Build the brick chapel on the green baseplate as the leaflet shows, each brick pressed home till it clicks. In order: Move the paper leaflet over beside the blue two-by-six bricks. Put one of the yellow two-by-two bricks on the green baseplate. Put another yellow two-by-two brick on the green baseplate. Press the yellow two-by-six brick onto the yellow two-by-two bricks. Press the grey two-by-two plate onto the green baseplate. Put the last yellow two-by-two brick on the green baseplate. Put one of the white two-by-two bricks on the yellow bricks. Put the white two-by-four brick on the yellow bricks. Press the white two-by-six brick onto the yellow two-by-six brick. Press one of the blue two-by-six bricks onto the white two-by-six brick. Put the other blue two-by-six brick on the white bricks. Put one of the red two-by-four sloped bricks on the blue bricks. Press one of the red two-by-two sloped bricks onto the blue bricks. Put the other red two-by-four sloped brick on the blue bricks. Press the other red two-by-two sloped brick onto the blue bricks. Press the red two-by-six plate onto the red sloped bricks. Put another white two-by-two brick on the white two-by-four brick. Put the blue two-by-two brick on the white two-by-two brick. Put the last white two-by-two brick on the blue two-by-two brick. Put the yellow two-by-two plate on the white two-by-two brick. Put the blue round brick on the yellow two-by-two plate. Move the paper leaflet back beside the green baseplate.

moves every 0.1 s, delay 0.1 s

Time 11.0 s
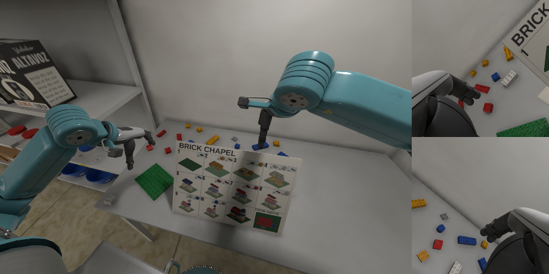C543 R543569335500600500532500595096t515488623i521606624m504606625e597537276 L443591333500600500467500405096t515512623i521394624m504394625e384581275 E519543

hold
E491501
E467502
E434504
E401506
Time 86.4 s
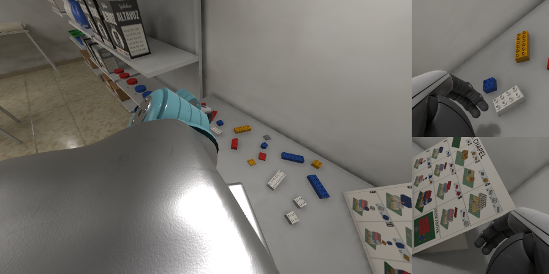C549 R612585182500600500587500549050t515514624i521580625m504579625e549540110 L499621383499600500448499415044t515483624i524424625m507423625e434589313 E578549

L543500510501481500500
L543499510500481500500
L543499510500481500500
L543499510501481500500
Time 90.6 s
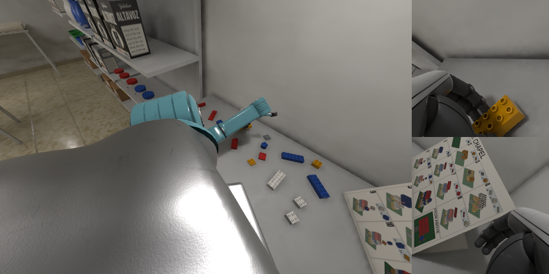C549 R612585182500600500587500549050t515514624i521580625m504579625e549539110 L551631395501600500524500403025t515473624i524433625m506432625e495600335 E578549

L465481496500516500500t504469488i497517495m500515494e453499504
L460491495500519500500
L459497495499519500500t503470488i498516495
L459500495499519500500t503471489m499514494
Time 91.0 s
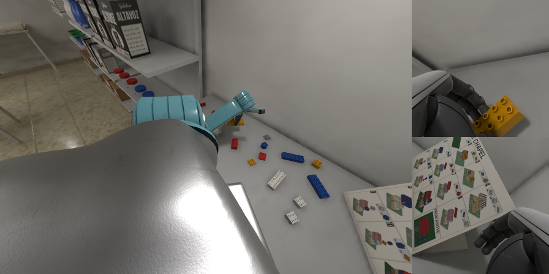C549 R612585182500600500587500549050t515514624i521580625m504579625e549539109 L536624393501600500501500400025t515473624i523433625m506432625e477599336 E578549

L459500495500519500500
L459501495500518500500
L459501495500518500500t503472490m500514495
L459501495500519500500
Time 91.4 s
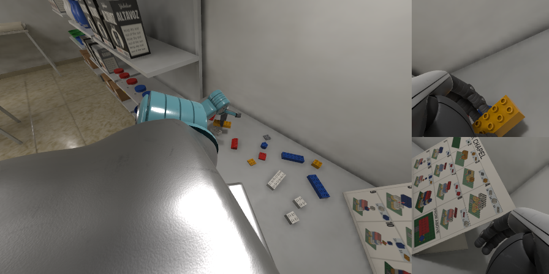C549 R612585182500600500587500549050t515514624i521580625m504579625e549540110 L519624391501600500473500404025t515473624i524433625m506432625e456597329 E578549

L459500495500519500500
L459500495499518500500
L460501494499518500500
L459501494500519500500t503473490i498515495
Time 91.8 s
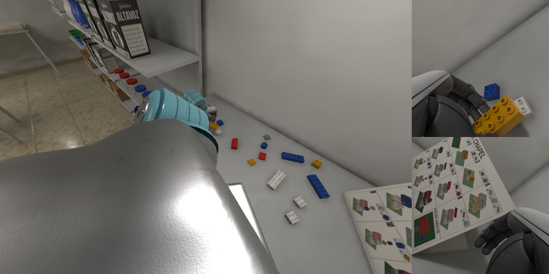C549 R612585182500600500587500549050t515514624i521580625m504579625e549540110 L501624388501600499448500415025t515473624i524433625m507432625e438589320 E578549

L459501495500519500500
L459501495500519500500
L459501495500519500500e482481486
L460500495500519500500e490491487
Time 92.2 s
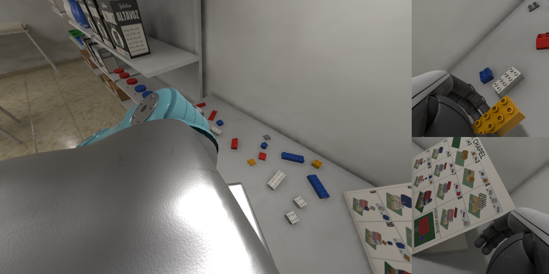C549 R612585182500600500587500549050t515514624i521580625m504579625e549540110 L484624386500600500426500433025t515473624i524433625m507432625e425579313 E578549

L460501494499519500500e494495490
L460502494500519500500e499501493
L461505495500519500500e501503496
L467509495500516500500
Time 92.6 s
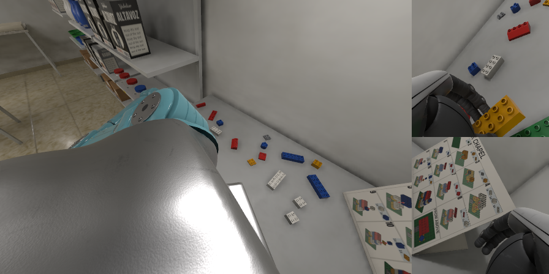C549 R612585182500600500587500549050t515514624i521580625m504579625e549540110 L467625384501600500411501455025t515473624i524433625m507432625e422576308 E578549

L474513496500513500500
L484514498500508500500
L493512499
L498507500500501501500
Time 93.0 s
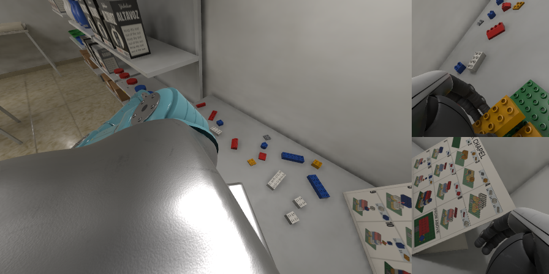C549 R612585182500600500587500549050t515514624i521580625m504579625e549540110 L457630382501600500405501470025t515473624i524433625m507432625e423577308 E578549

hold
hold
L501501501501498500500
L503503501502497500500
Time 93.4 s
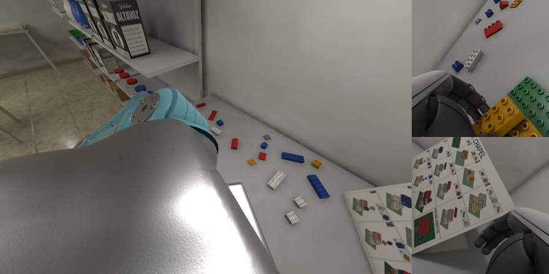C549 R612585182500600500587500549050t515514624i521580625m504579625e549540110 L457631382500600500405501470025t515473624i524433625m507432625e423577309 E578549

L503506500501497500500
L501508500
L499509500
L498509500
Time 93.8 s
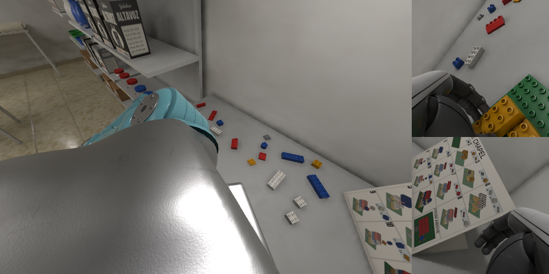C549 R612585182500600500587500549050t515514624i521580625m504579625e549540110 L457634383500600501406501467025t515473624i524433625m507432625e424579308 E578549

L498506499
L499503499
hold
L499500500
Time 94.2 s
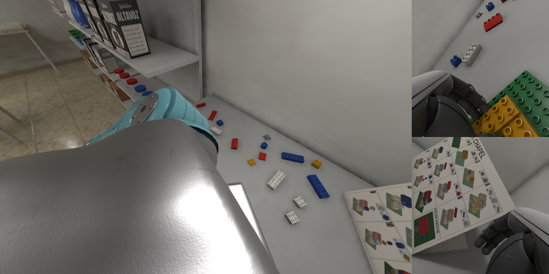C549 R612585182500600500587500549050t515514624i521580625m504579625e549540110 L457636382501600501406501467025t515473624i524433625m507432625e425580307 E578549

L500500499
hold
L501501500
L501501501
hold
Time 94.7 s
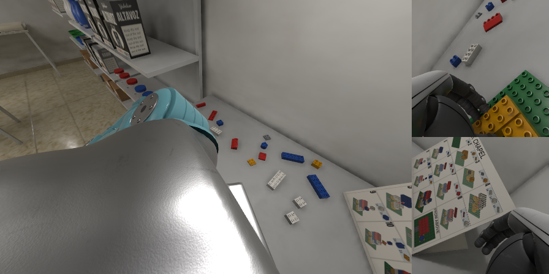C549 R612585182500600500587500549050t515514624i521580625m504579625e549540110 L457636382500600502406501467025t515473624i524433625m507432625e425580307 E578549

L501501502
L500501501
L499501501
L499501500
L499501499
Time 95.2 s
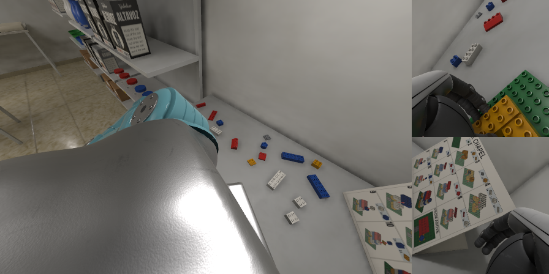C549 R612585182500600500587500549050t515514624i521580625m504579625e549540110 L457636383501600502406501467025t515473624i524433625m507432625e425580308 E578549

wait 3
L500503500t504468488i497517495m499515494
L500505499t504467487m499516493
L499506499
L499508500
hold
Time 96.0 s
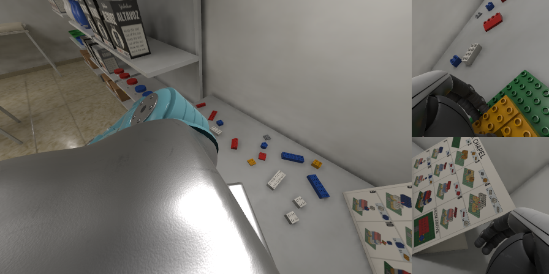C549 R612585182500600500587500549050t515514624i521580625m504579625e549540110 L457637383501600502406501467025t515473624i524433625m506433625e425580308 E578549

hold
L499504500
L500502500
L500501500
hold
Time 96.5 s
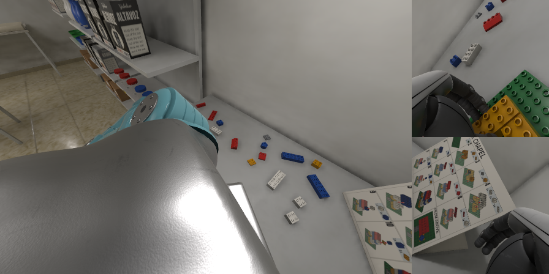C549 R612585182500600500587500549050t515514624i521580625m504579625e549540110 L457637383501600502406501467025t515473624i524433625m506433624e425580308 E578549

hold
Lt502483495i499509498m500508497
L500501500t501500500i500501500m500501500
Lt500501500i500499500m500499500
Lt500501500i500498500m500499500
Lt500501500i500498500m500498500
L500500500t500502500i500497500m500498500
L500496500t500509500i500492500m500491500
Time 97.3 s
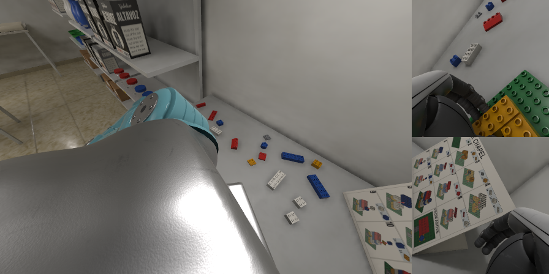C549 R612585182500600500587500549050t515514624i521580625m504579625e549540110 L457637383500600501406501467030t515476624i524430625m507430625e425580308 E578549

L500491500t500508500i500493500m500492500
L500486500t500505500i500496500m500496500
L500485500
L500490500
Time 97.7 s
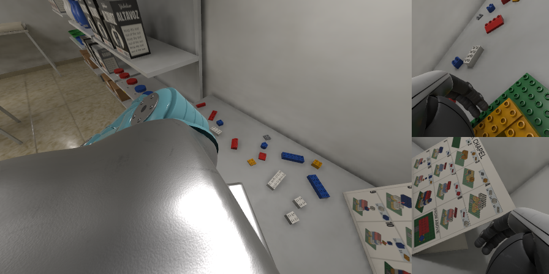C549 R612585182500600500587500549050t515514624i521580625m504579625e549540110 L457632382500600501406501467045t515483624i524423625m507423625e423578307 E578549

L500496500
hold
hold
Lt501497500i500503500m500502500
Lt501495500i500505500m500504500
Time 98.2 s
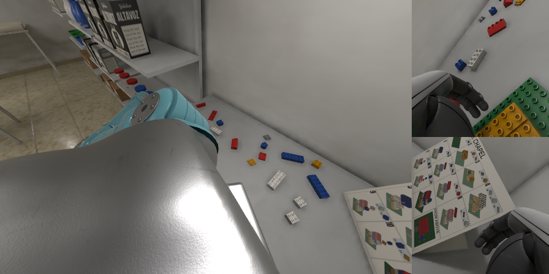C549 R612585182500600500587500549050t515514624i521580625m504579625e549540110 L457631382500600501406501467045t515483624i524423625m507423625e423578307 E578549

Li500505500m500504500
Lt500496500i500505500m500504500
Lt500496500i500505500m500504500
Li500505500m500504500
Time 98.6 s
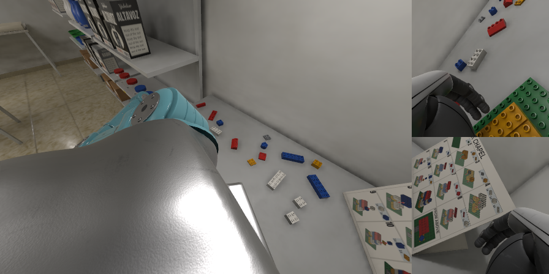C549 R612585182500600500587500549050t515514624i521580625m504579625e549540110 L457631382501600501406501467035t515479624i524429625m507428625e423578307 E578549

Lt500497500i500505500m500504500
Lt500497500i500505500m500504500
Lt500496500i500506500m500504500
Lt500496500i500506500m500504500
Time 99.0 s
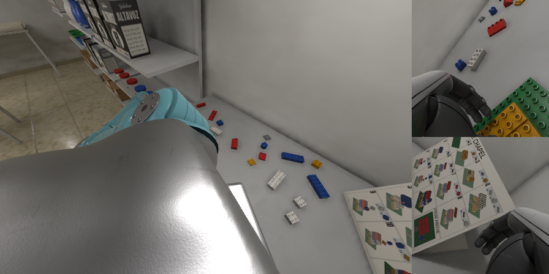C549 R612585182500600500587500549050t515514624i521580625m504579625e549540110 L457631382501600501406501467025t515475624i524436626m507433625e423578307 E578549

Lt500496500i500506500m500504500
Lt500496500i500506500m500504500
Lt500496500m500504500
Lt499496500m500504500
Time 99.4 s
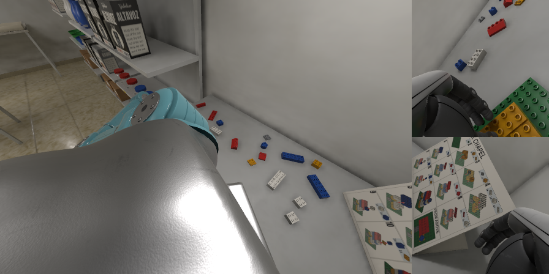C549 R612585182500600500587500549050t515514624i521580625m504579625e549540110 L457631382501600501406501467015t516470624i524442626m507438625e423578307 E578549

Lt499496500m500505500
Lt500496500m500505500
Lt500496500m500503500
Lt500498499i500501499
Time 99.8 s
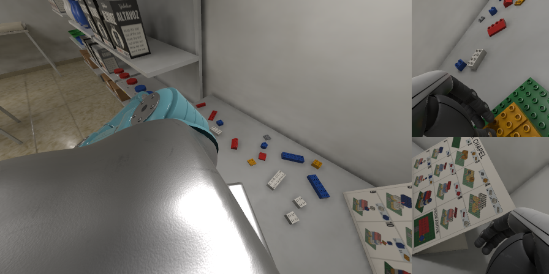C549 R612585182500600500587500549050t515514624i521580625m504579625e549540110 L457631382501600501406501467007t515466624i524445626m507443625e423578307 E578549

L499501500t501491497i499504498m499503498
L496503500500502500500t500499500i499500500m499500500
L493505499499503500500t500495499i499502500m500503499
L494504499t501490496i499505498m500505498
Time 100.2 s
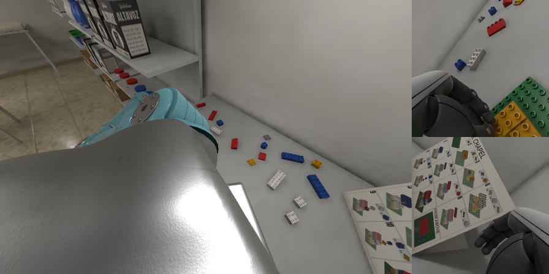C549 R612585182500600500587500549050t515514624i521580625m504579625e549540110 L456631382500600501405501468000t516460623i523447624m506446624e423578307 E578549

Lt502484494i499508497m500508497
Lt500504502i501497501m500497502
Lm500496502
L501501500
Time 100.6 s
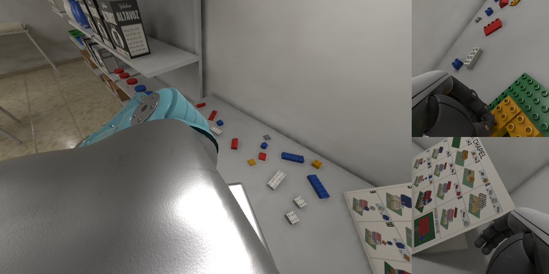C549 R612585182500600500587500549050t515514624i521580625m504579625e549540110 L455632382501600501405501469000t516456622i524448625m506449624e423578308 E578549

L502503500500500501500
L503506500499500501500
L502507500
L501508500
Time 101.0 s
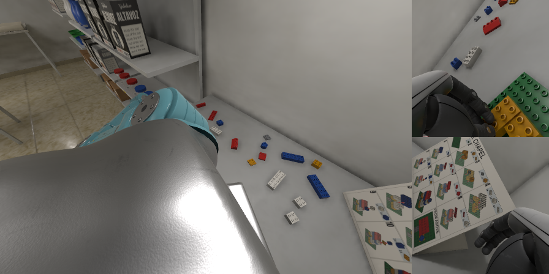C549 R612585182500600500587500549050t515514624i521580625m504579625e549540110 L456633382500600500405500469000t515461624i524446625m506446625e423578308 E578549

L500509500i501497501m501497502
L499511500i501495501
L498514499m501495503
L498516499t499500500i501493502
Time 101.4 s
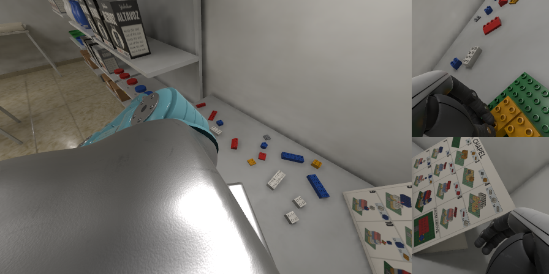C549 R612585182500600500587500549050t515514624i521580625m504579625e549540110 L456634383500600501405500470000t516462624i523449624m506448623e424579309 E578549

L497518499m500494504
L497520498i501492503m500493504
L496521498i501491503m500492505
L496522499
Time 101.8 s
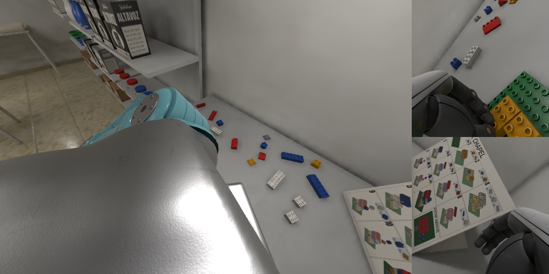C549 R612586182500600500587500549050t515514624i521580625m504579625e549540111 L456635383501600502405501470000t515462624i523449624m506448622e424579309 E578549

L500502502500500500500i502488504m501490506
Li503487504m501489507
Lm501490505
Lt500501500
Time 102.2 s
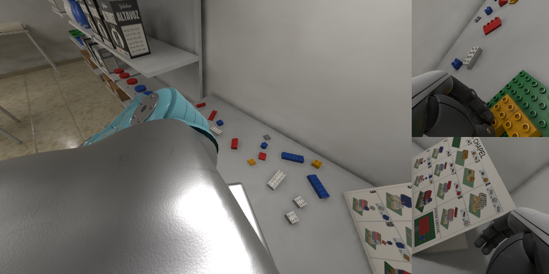C549 R612585182500600500587500549050t515514624i521580625m504579625e549540109 L456634383501600502405502470004t515462624i524443626m506443626e424579308 E578549

Lm501494503
L501505500i501495501m500495502
L500504500
L500503500i501496501m500496502
L500502500i501497501
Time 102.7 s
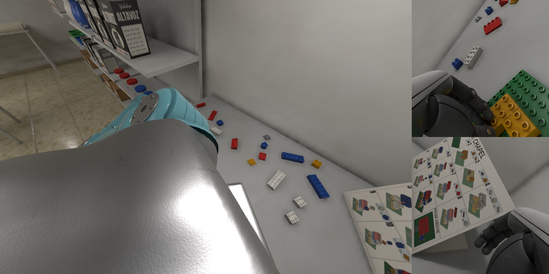C549 R612585182500600500587500549050t515514624i521580625m504579625e549540110 L455634383501600502405502470007t515463624i524441626m507441627e424579308 E578549

L500501500m500497501
L500501499499500500500i500499500m500498500
L500500499m500499500
L501498498498500501500i500501500m500501500
L501496498498500502500i500503499
L501497499498500501500i499504499m500503499
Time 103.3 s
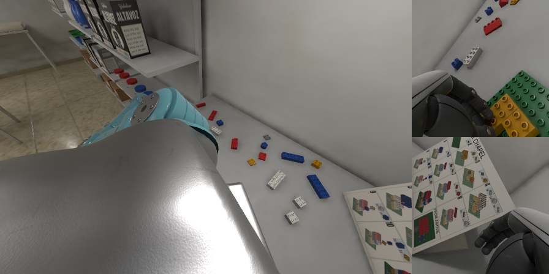C549 R612585182500600500587500549050t515514624i521580625m504579625e549540110 L456633382501600501405501470008t515463624i525440627m507440627e424578308 E578549

Lm500503498
hold
hold
hold
hold
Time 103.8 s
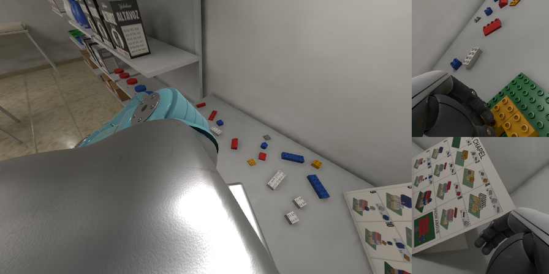C549 R612585182500600500587500549050t515514624i521580625m504579625e549540110 L456632382500600499405500470004t515463624i524444626m506444625e423578309 E578549

hold
L500495500
L502489500
L511483500
L522480500
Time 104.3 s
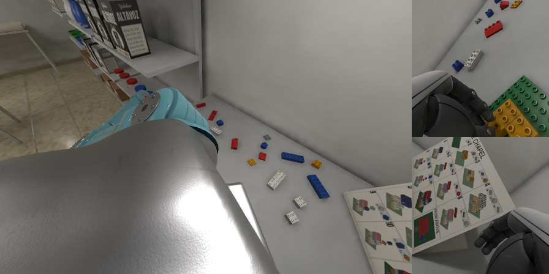C549 R612585182500600500587500549050t515514624i521580625m504579625e549540110 L457629382500600499405500470004t515463624i524444626m506444625e423577309 E578549

L536483500
L548489499
L554494499501500500500
L554497500
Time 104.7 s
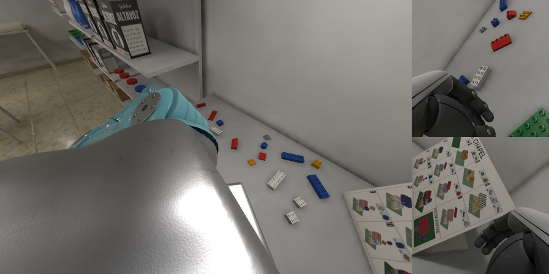C549 R612585182500600500587500549050t515514624i521580625m504579625e549540110 L476623382499600499405499470004t515463624i524444626m506444625e424577313 E578549

L554498500
L554499499
L555500499
L555500500
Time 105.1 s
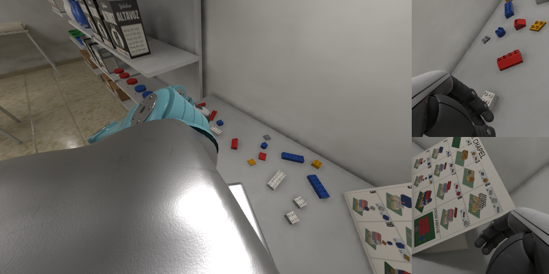C549 R612585182500600500587500549050t515514624i521580625m504579625e549540110 L497623382499600499405499470004t515463624i524444626m506444625e428579320 E578549

L554500500
L554499500
L554499499
L554500499
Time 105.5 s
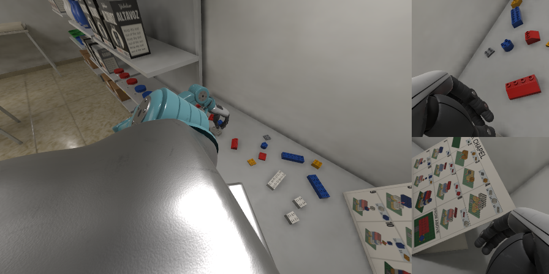C549 R612585182500600500587500549050t515514624i521580625m504579625e549540110 L523623382499600499405499470004t515463624i524444626m506444625e442582335 E578549

L554500500
L554500500501500499500
L554499499
L554500499
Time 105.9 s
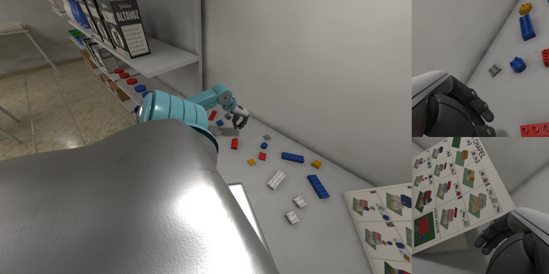C549 R612585182500600500587500549050t515514624i521580625m504579625e549540110 L543623381500600500405500470004t515463624i524444626m506444625e453582344 E578549

L554500500
L555501500501501500500
L555504499
L552509499
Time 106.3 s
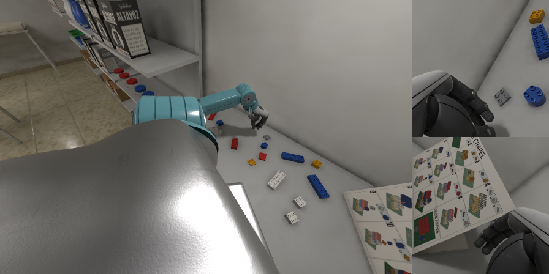C549 R612585182500600500587500549050t515514624i521580625m504579625e549540110 L566623382499600501404499470004t515463624i524444626m506444625e473581353 E578549

L545515498
L535519498
L521520499
L509517499
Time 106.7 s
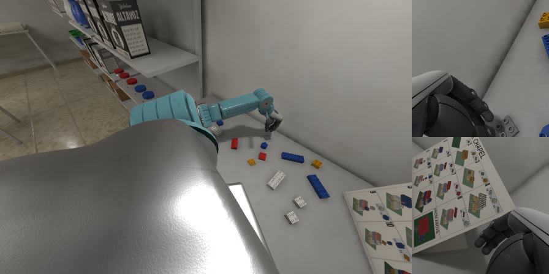C549 R612585182500600500587500549050t515514624i521580625m504579625e549540110 L583629382499600500404499470004t515463624i524444626m506444625e491584352 E578549

L503510499
L501504499
hold
hold
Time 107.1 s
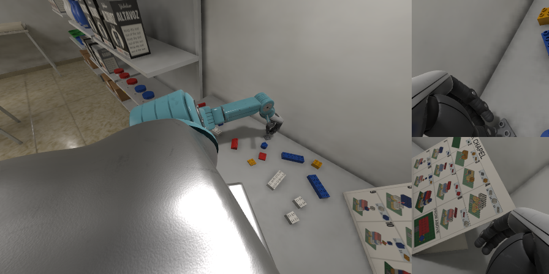C549 R612585182500600500587500549050t515514624i521580625m504579625e549540110 L585633381500600501404500471004t515463624i524444626m506444625e494585350 E578549

hold
Lt500505501i500493502m499503498
Lt500520503i500477503m499512485
Lt500537501i498463501m499516466
Lt500541498i494460497m499510458
Lt500532496i494472495m501501469
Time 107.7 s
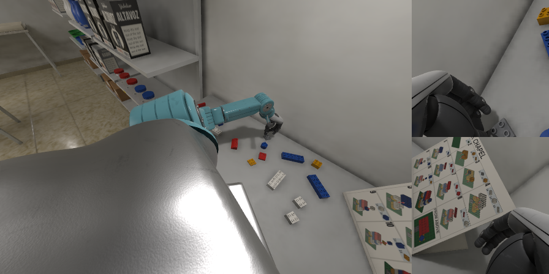C549 R612585182500600500587500549050t515514624i521580625m504579625e549540110 L585633381500600501404500471026t515481627i524422629m505456609e494586350 E578549

Li494487496m502497483
Li496496498
Lm500499497
Lt501498501i499502501
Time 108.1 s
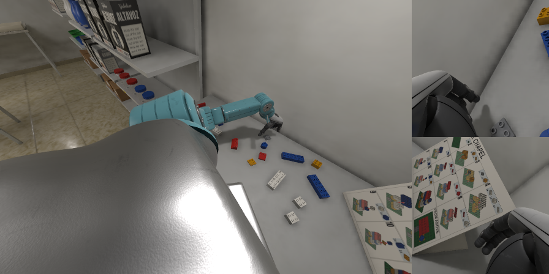C549 R612585182500600500587500549050t515514624i521580625m504579625e549540110 L585633381500600501404500471069t515512623i516398625m506457576e494586350 E578549

Lt501492501i500508500m500500499
Lt500489501i500511500
Lt500487501i500511496
Li500511488
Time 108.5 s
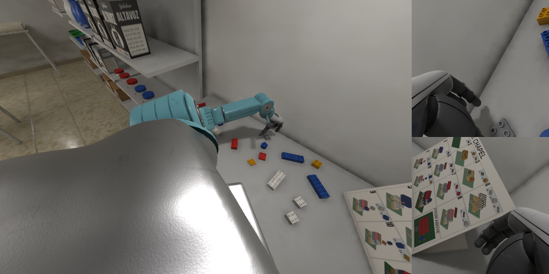C549 R612585182500600500587500549050t515514624i521580625m504579625e549540110 L585633381500600501404500471057t515505624i515408625m506457574e494586350 E578549

Lt500495499i500512483
Lt500499497i501510486
Lt500495493i500503493
Lt500490486i500502498
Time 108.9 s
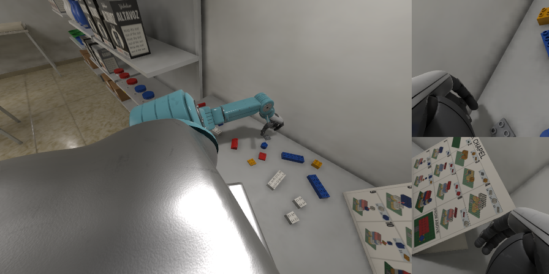C549 R612585182500600500587500549050t515514624i521580625m504579625e549540110 L585633381500600501404500471041t515496624i516423608m506457574e494586350 E578549

Lt500489484
Lt500491491i500502499
Lt500494503i501508498m500500498
Lt500499498i500500501m500499500
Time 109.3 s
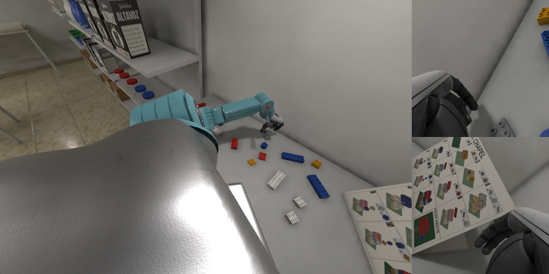C549 R612585182500600500587500549050t515514624i521580625m504579625e549540110 L585633381500600501404500471027t516483609i516425607m506457574e494586350 E578549

Lt500499498i500503500m500500499
Lt501492494i501506498m500500498
Lt500501497i499497500m500500501
Lt500502498i499495501
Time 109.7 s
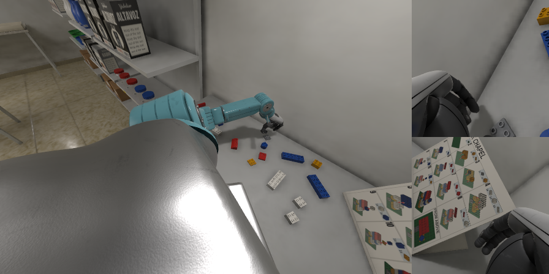C549 R612585182500600500587500549050t515514624i521580625m504579625e549540110 L585633381500600501404500471019t516478607i517431606m506456572e494586350 E578549

hold
hold
hold
L500501500
L499505500
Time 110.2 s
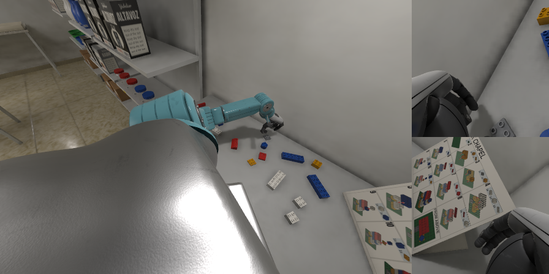C549 R612585182500600500587500549050t515514624i521580625m504579625e549540110 L585633381500600501404500471027t516482606i516425607m506456574e494586350 E578549

L499511500499501499500
L499517500
L500521500
L500521500
